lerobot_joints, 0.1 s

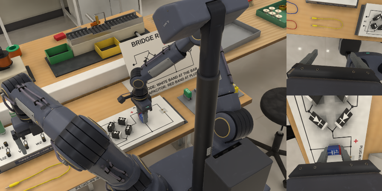R joints -6 48 25 102 -47 54 -30, 436 -36 39, 0 0 -100, 100 0 0, 39. L joints 0 -13 -15 101 -23 86 -15, 287 393 290, 0 0 -100, 0 -100 0, 110. Torso joints 530. Base. Camera -459 377 1015, 68 -33 -65, -49 -87 -8
{"right_j1.pos": -5.6, "right_j2.pos": 47.8, "right_j3.pos": 25.0, "right_j4.pos": 101.8, "right_j5.pos": -47.2, "right_j6.pos": 53.6, "right_j7.pos": -29.9, "right_grip.pos": 35, "left_j1.pos": 0.4, "left_j2.pos": -13.0, "left_j3.pos": -14.9, "left_j4.pos": 101.4, "left_j5.pos": -22.7, "left_j6.pos": 86.0, "left_j7.pos": -14.5, "left_grip.pos": 100, "t1.pos": 530.1, "forward.pos": 0.0, "left.pos": 0.0, "turn_left.pos": 0.0}

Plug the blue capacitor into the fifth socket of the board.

{"right_j1.pos": -5.6, "right_j2.pos": 47.6, "right_j3.pos": 25.2, "right_j4.pos": 101.7, "right_j5.pos": -46.9, "right_j6.pos": 54.2, "right_j7.pos": -30.1, "right_grip.pos": 54, "left_j1.pos": 0.5, "left_j2.pos": -13.0, "left_j3.pos": -14.9, "left_j4.pos": 101.5, "left_j5.pos": -22.7, "left_j6.pos": 85.9, "left_j7.pos": -14.5, "left_grip.pos": 100, "t1.pos": 530.5, "forward.pos": 0.0, "left.pos": 0.0, "turn_left.pos": 0.0}
